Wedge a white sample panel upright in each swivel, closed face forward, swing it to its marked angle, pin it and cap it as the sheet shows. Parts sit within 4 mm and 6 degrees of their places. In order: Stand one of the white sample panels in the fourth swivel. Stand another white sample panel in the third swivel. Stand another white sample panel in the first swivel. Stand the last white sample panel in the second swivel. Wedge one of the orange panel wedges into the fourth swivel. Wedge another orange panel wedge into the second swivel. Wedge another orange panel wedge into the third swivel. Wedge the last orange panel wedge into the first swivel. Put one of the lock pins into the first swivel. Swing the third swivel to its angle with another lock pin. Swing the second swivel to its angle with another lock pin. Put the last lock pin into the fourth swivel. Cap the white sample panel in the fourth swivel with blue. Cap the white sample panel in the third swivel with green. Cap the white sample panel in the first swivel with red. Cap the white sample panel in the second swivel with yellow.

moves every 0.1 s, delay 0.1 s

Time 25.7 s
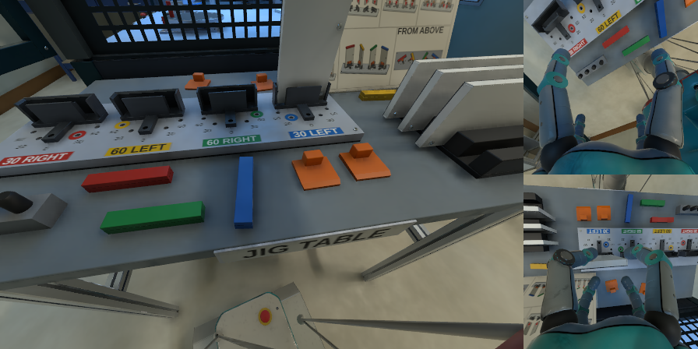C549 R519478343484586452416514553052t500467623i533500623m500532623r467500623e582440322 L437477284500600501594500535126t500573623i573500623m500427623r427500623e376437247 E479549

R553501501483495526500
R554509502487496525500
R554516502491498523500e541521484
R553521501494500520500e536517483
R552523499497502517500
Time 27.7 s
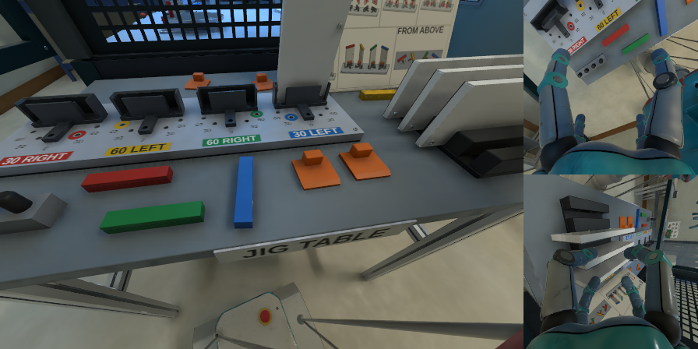C549 R623514330423557472442453566052t500467623i533500623m500532623r467500623e633457285 L436477283500600500594500535126t500573623i573500623m500427623r427500623e375437247 E479549

R515515487502504503500
R510515488502503504500
R508515488502503505500
R508514488503503505500
R503513489504504507500
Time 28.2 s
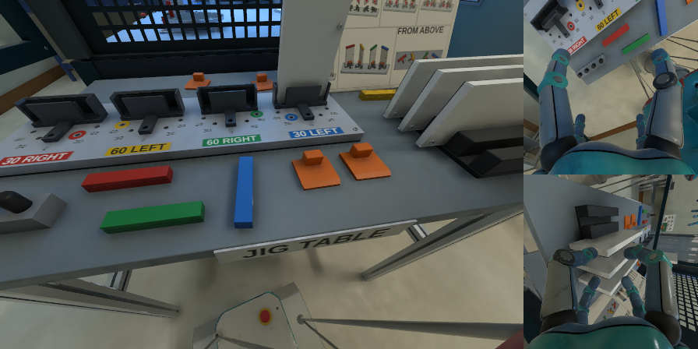C549 R629523324417552480450446567052t500467623i533500623m500532623r467500623e637466279 L436477283500600500594500535126t500573623i573500623m500427623r427500623e375437247 E479549

R496511492505504510500
R494507495504503509500
R496502498503501506500
R497500499
hold
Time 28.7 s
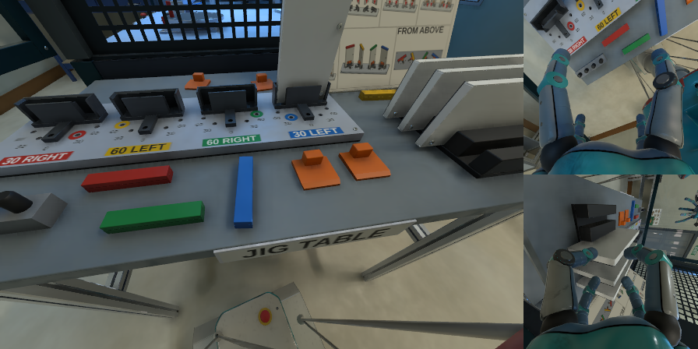C549 R627526322410542487460436565052t500467623i533500623m500532623r467500623e639473274 L436477283500600500594500535126t500573623i573500623m500427623r427500623e375437247 E479549

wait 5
L500498499
hold
L500498499
hold
hold
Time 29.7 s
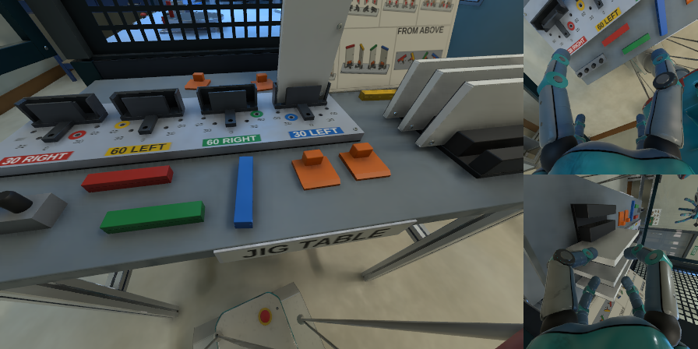C549 R627526322410542487460436566052t500467623i533500623m500532623r467500623e639473274 L436477283500600500594500535126t500573623i573500623m500427623r427500623e375437247 E479549

R494502498e502503493
R488506496t500509498i487500497m500488497r512500497e503502489
R483508495500501500500t500503500i497500500m500498500r502500500e504501486
R480509496t500509497i487500496m500487496r513500496e504503487
R481509496t500498501i503500502m500503502r497500502e503505488
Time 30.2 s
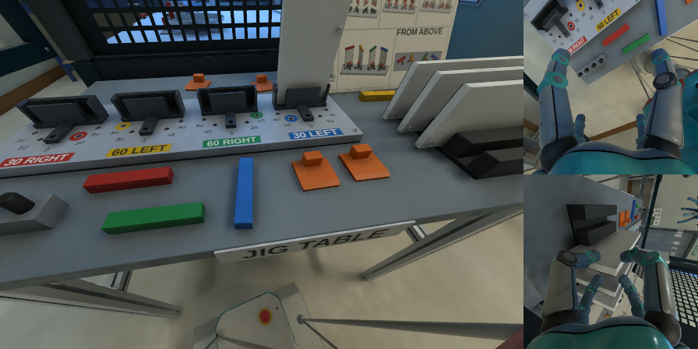C549 R620530320410543487460436566040t500473622i526500622m500526621r474500621e641474269 L436477283500600500594500535126t500573623i573500623m500427623r427500623e375437247 E479548

R484507496e503507491
R490504496i506500502e502506491
R494502496e502506494
Rr499500500e501503497
R500499498i501500500
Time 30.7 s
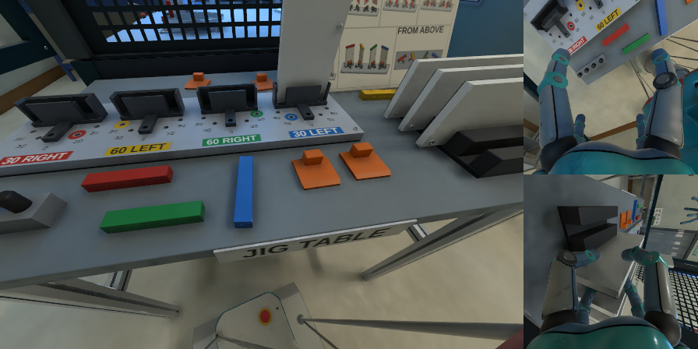C549 R615532319410543488460436566045t500471623i529500623m500529623r471500623e642476265 L436477283500600500594500535126t500573623i573500623m500427623r427500623e375437247 E479549

hold
R500499499
hold
hold
hold
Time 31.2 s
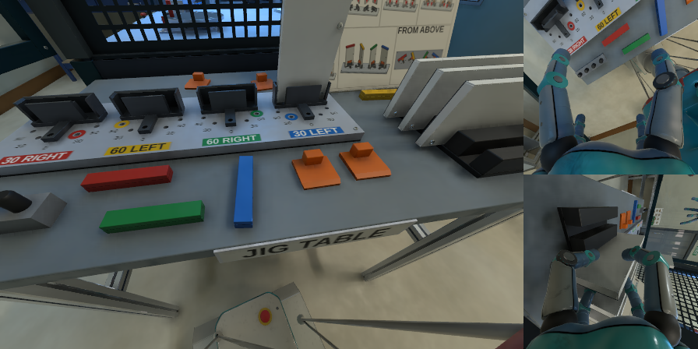C549 R615532319410543487460436566046t500471623i530500623m500529623r470500623e642476264 L436477283500600501594500535126t500573623i573500623m500427623r427500623e375437247 E479549

Rt500504500i496500500m500495500r504500500
Rt500505500i495500500r505500500
Rt500505500i495500500m500494500r505500500
Rt500505500i495500500m500494500r505500500
Rt500505500i495500500m500494500r505500500
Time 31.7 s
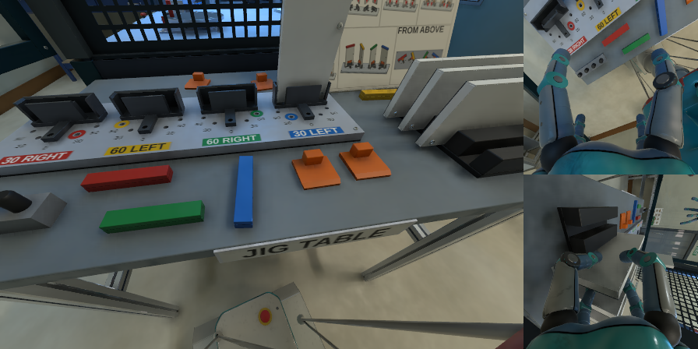C549 R615532319410543487460436566034t500476623i524500623m500523623r476500623e642476264 L436477283500600500594500535126t500573623i573500623m500427623r427500623e375437247 E479549

Rt500505500i495500500m500494500r505500500
Rt500505500i495500500m500494500r505500500
Rt500505500i495500500m500494500r505500500
Rt500505500i495500500m500494500r505500500
Rt500505500i495500500m500494499r506500500
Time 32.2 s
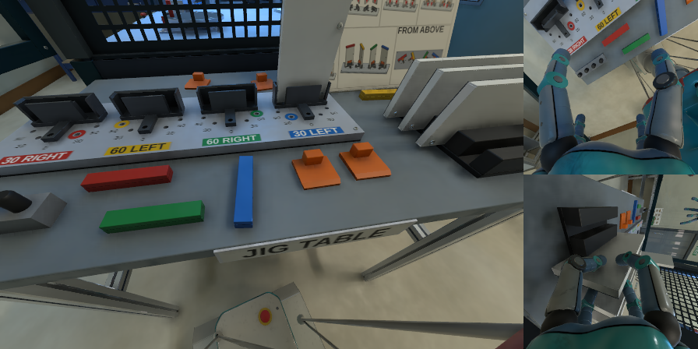C549 R615532319410543487460436566018t500484623i517500623m500515624r483500623e642476264 L436477283500600500594500535126t500573623i573500623m500427623r427500623e375437247 E479549

Rt500505500i495500500m500494499r506500500
Rt500505500i494500500m500494500r506500500
Rt500505500i494500500m500495500r506500500
Rt500500499i494500500m500499500r506500500
Rt500499499i499500499r506500499
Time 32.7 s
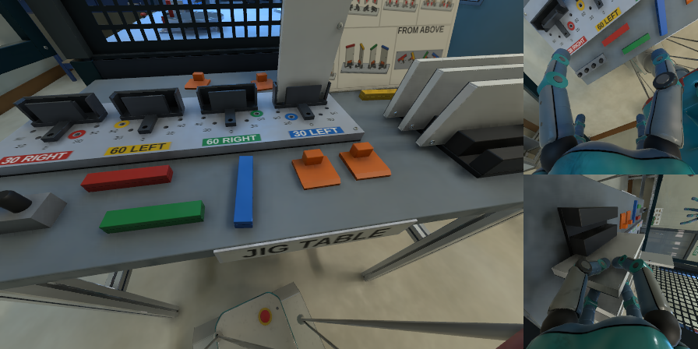C549 R615532319410543487460436566007t500489624i511500624m500510624r490500624e642476264 L436477283500600501594500535126t500573623i573500623m500427623r427500623e375437247 E479549

Rt500507497i490500495m500490495r509500495
Rt500519489i474500481m500473481r525500481
Rt500528480i462500466m500463466r535500466
R500497500t500529476i461500460m500462461r538500460
R500491500m500463462e501499498
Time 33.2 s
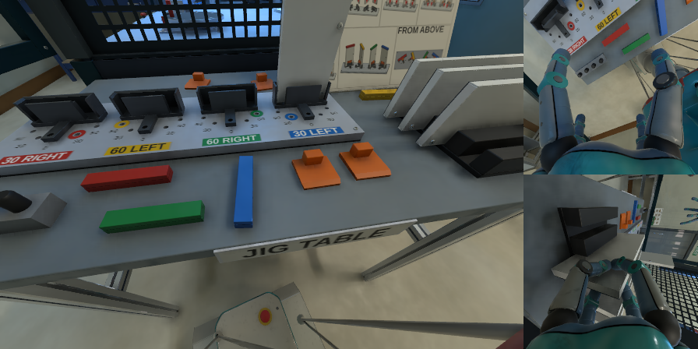C549 R615532319410543487460436566000t500493622i509500623m500506622r493500623e642476264 L436477283500600500594500535126t500573623i573500623m500427623r427500623e375437247 E479549

R500483499e502497493
R500471499500499500500e503497490
R498461499499497500500e503497492
R489460499495488501500e498494509
R476464498492478503500e493491527 Le499499500
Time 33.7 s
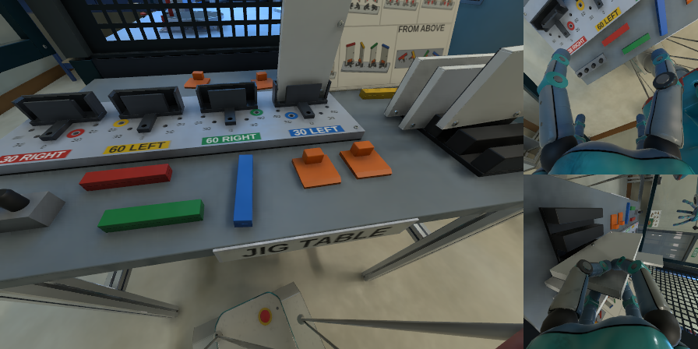C549 R613516318412542479455438564000t500493622i508500623m500506622r493500623e642473263 L436476283499600501594500535126t500573623i573500623m500427623r427500623e375436247 E479549

R462472497491475503500 L500499500
R452480494491476501500
R448484491492477500500
R447485490493479499500e489507526
R446486491494481497500e487506528
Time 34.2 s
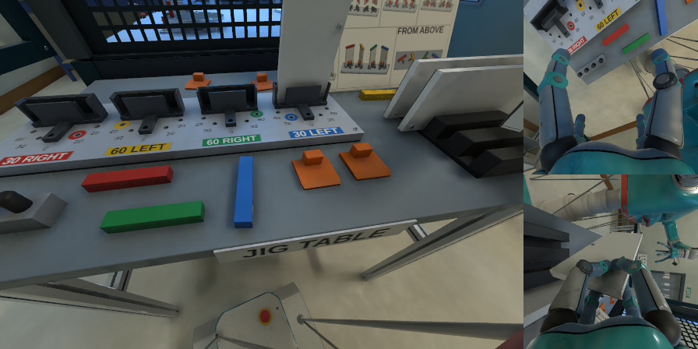C549 R591507315428535440433445550000t500493622i508500623m500506622r493500623e638473275 L436477283499600501594500535126t500573623i573500623m500427623r427500623e375437247 E479549

R446485492495482496500e484512530
R446484493496483494500e479519534
R446484495498485492500e474520537
R445484497500486491500e467518541
R445483500501488490500e461513543
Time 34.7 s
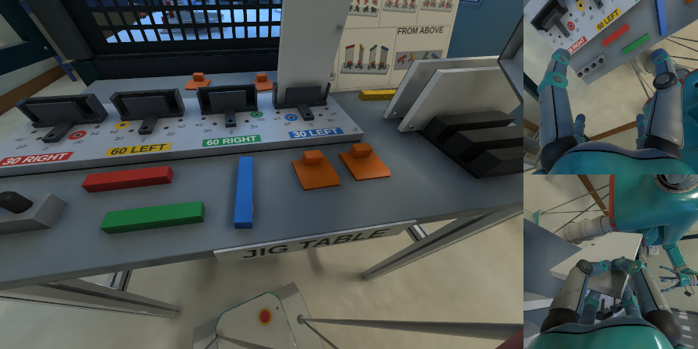C549 R559499311458538417412459526000t500493622i508500623m500506622r493500623e624482297 L436477283499600501594500535126t500573623i573500623m500427623r427500623e375437247 E479549

R446482503503491487500e456505543
R446482506505493485500e451498542
R446482509506496484500
R447482512507500483500
R448482513509503482500
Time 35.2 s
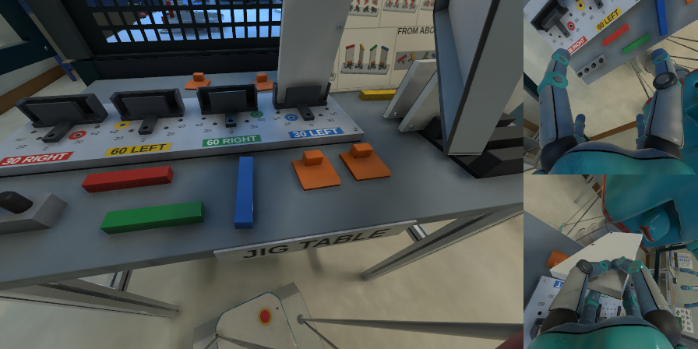C549 R530491316480553418402485513000t500493622i508500623m500506622r493500623e598481319 L436477283499600500594500535126t500573623i573500623m500427623r427500623e375437247 E479549

R448482513511505482500e449465524
R449482513513506482500e450458518
R449482514515508481500e447456512
R448483514517509481500m500463463r538500459e444452505 Le500499500
R448483514519510481500e443448497
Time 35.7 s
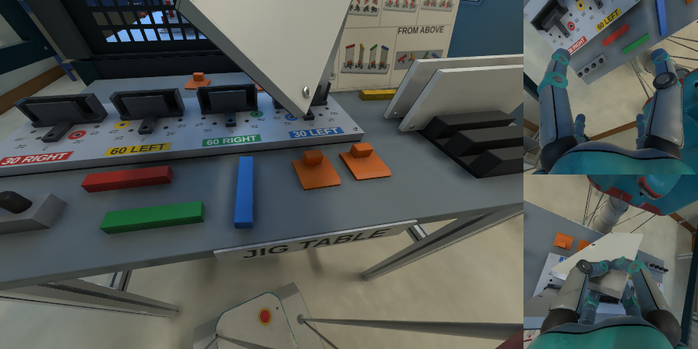C549 R502483324496576435404516525000t500493622i508500623m500506622r493500623e568459328 L436477283499600500594500535126t500573623i573500623m500427623r427500623e375437247 E479548

R449485514523511482500e439448490
R451488515527511483500e439453482
R455493516529510484500e439461476
R459497517529509484500e440471470
R468503514527507483500
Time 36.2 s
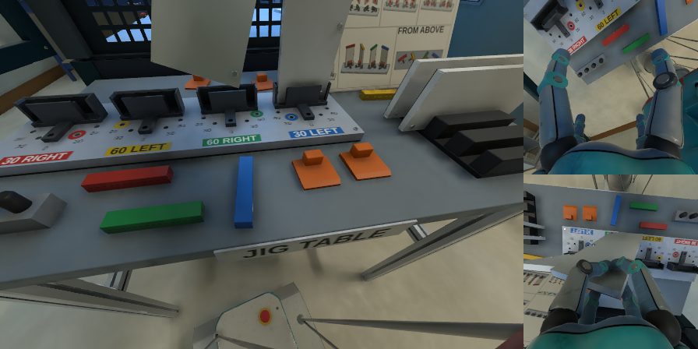C549 R477479334516596476419527553000t500493622i508500623m500506622r493500623e535436318 L436477283499600500594500535126t500573623i573500623m500427623r427500623e375437247 E479549

R477508510524504483500
R487510505518503485500
R494509501512502488500
R499507500507501492500
R500504499503501495500
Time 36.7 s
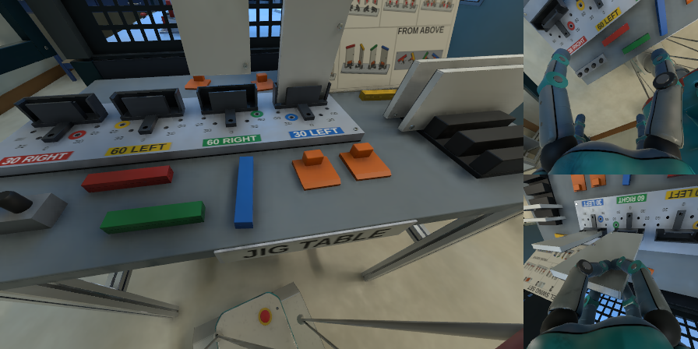C549 R471485337540592502430529565000t500493622i508500623m500506622r493500623e517438308 L436477283500600500594500535126t500573623i573500623m500427623r427500623e375437247 E479549

hold
hold
hold
Rt500527477r538500458
hold
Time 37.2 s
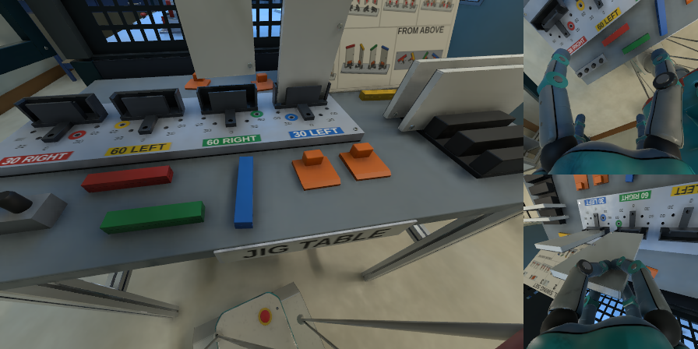C549 R471485337542591502431530565000t500493622i508500623m500506622r493500623e516438308 L436477283500600500594500535126t500573623i573500623m500427623r427500623e375437247 E479549

hold
R502503500501498501500
R503508501501497502500
R503511501500497502500
R502511501500498502500
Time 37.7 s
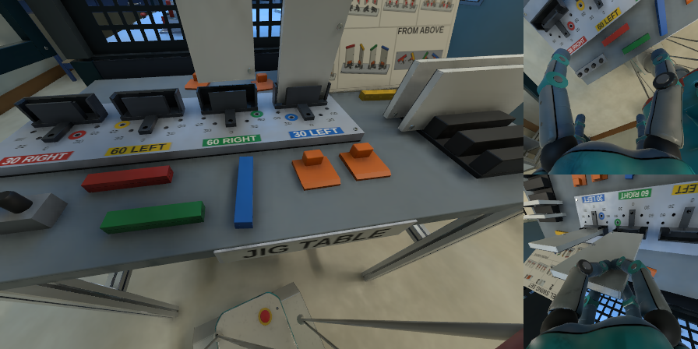C549 R472489338540592504428528563000t500493622i508500623m500506622r493500623e519439310 L436477283500600500594500535126t500573623i573500623m500427623r427500623e375437247 E479549

R501510500
R501510499
R501511498
R501512497
R500512498
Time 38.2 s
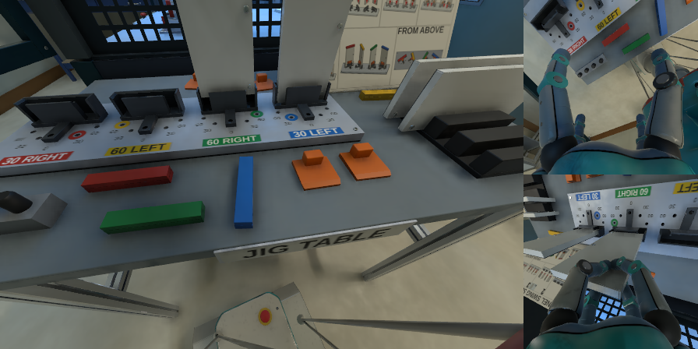C549 R472496338538592505427527563000t500493622i508500623m500506622r493500623e520441312 L436477283500600500594500535126t500573623i573500623m500427623r427500623e375437247 E479549

R500510498t500527478m501464464
R500507499e499501499
R501504499
R500501499
hold
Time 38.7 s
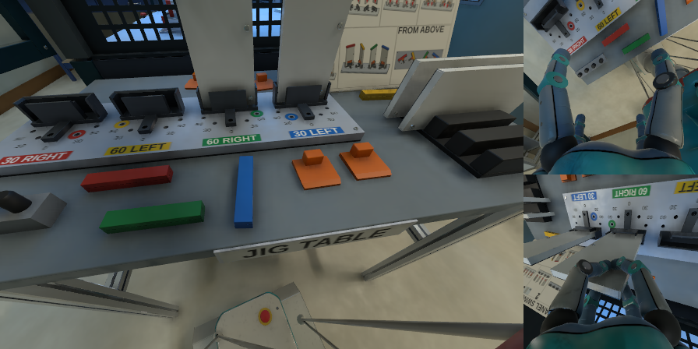C549 R472499338538592505427527563000t500493622i508500623m500506622r493500623e520442313 L436477283500600500594500535126t500573623i573500623m500427623r427500623e375437247 E479549

hold
R501500499t500521484i468500472m501470475r532500470
Rt500508496i487500493m500488494r513500492
Rt500499500i501500500m500501500r499500500
Rt500498500i502500500m500502500r498500500
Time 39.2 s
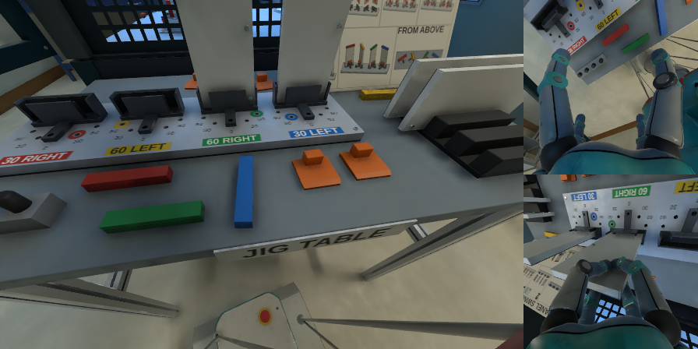C549 R472499338538592505427527563003t500491623i509500623m500507623r492500623e520442313 L436477283500600501594500535126t500573623i573500623m500427623r427500623e375437247 E479549

Rt500497500i503500500m500503500r497500500
Rt500497499i504500499m500503499r497500499
Rt500487500i512500500m500514500r486500500
Rt500477500i523500499m500526499r475500499
Rt500481500i519500500m500522500r479500500
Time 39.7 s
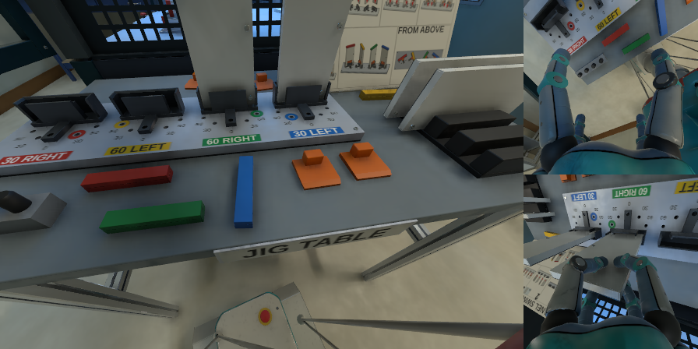C549 R472500338538592505427527563030t500477623i521500623m500520622r479500623e520443313 L436477283500600500594500535126t500573623i573500623m500427623r427500623e375437247 E479549

Rt500490500i512500500m500513500r488500500
Ri504500501m500504501
Rt500500501
R500498499 L500498498
R498494501 L500495492500500501500
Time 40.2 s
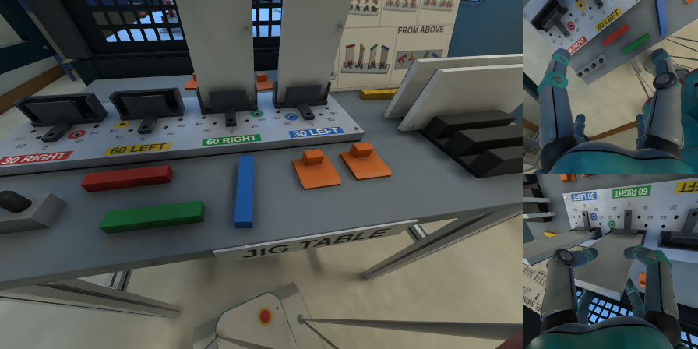C549 R472500338538592505427527563052t500467623i533500623m500533623r468500623e520443313 L436477283500600500594500535126t500573623i573500623m500427623r427500623e375437247 E479549

R496489502 L501490485499500501500
R493483501 L503480474
R491478499 L505472465
R489474492501499502500 L507468461e500477481
R490473484502499504500 L508468461
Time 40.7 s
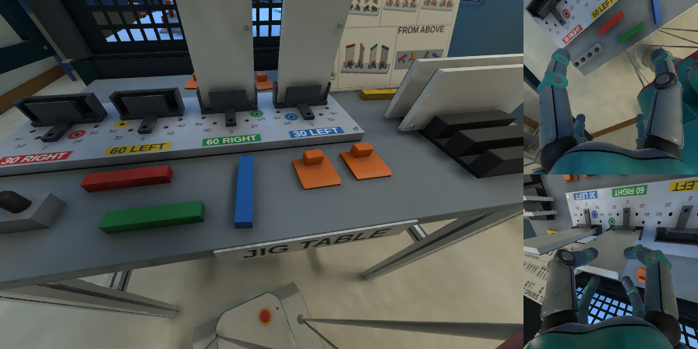C549 R468491338537593505427526562052t500468623i533500623m500533623r468500623e516440308 L438466269499600500594501535126t500573623i573500623m500427623r427500623e375429240 E479549

R496477471502500503500 L507473468500500500500
R503481461e513473498 L505481478
R509485460499501499500e513472496 L503489487
R512489464498501497500e512479496 L502494493500500500500
R511493473e508486498 L501497497
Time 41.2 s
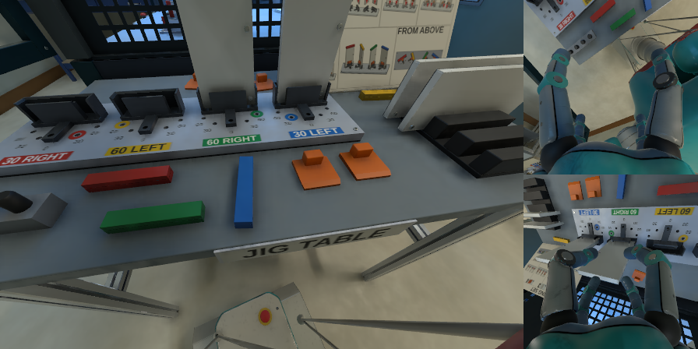C549 R469482320537593506427525563052t500468623i533500623m500533623r468500623e522428307 L440457258499600500594501535126t500573623i573500623m500427623r427500623e375423235 E479549

R508494482499500498500e505489497
R505496489e502491496
R503497493e501493496
Re500496497
hold
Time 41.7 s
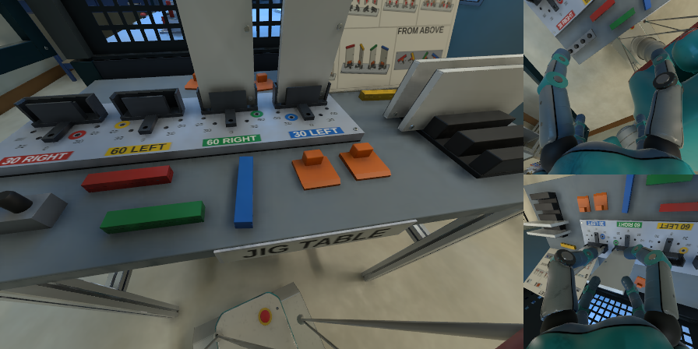C549 R472480314538592505427527563052t500468623i533500623m500533623r468500623e523423305 L440457258499600500594501535126t500573623i573500623m500427623r427500623e375423235 E479549

hold
R500499499
L501498499
R500495499e500504505 L501495499e499500503
R500489499e501505510 L500489499e499498507
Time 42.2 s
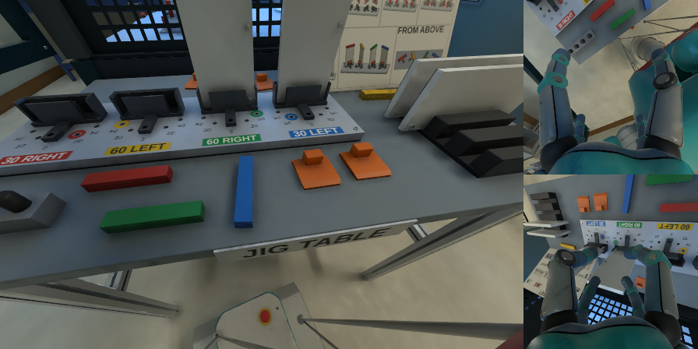C549 R472480314538592505427527563052t500468623i533500623m500533623r468500623e523424306 L440457258499600500594501535126t500573623i573500623m500427623r427500623e375424236 E479549

R500483499e501501511 L500483499e499494509
R501478499e501495508 L501478499e500489508
R501473499e500493506 L501473498e502487508
R500475499e499492504 L500475498e501486506
R500478499e499490503 L500478499e500485504
